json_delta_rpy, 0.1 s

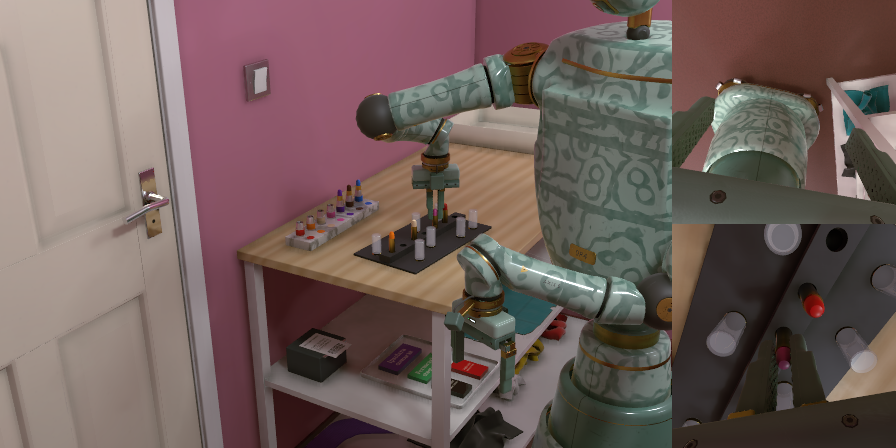R 44 -543 59, 0 1 -100, -83 55 0, 12. L 385 -4 17, 0 0 -100, 0 -100 0, 110. Base. Camera 1239 897 801, -49 -78 -38, -84 55 -4

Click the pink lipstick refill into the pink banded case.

{"right": {"grip": 0.00}}
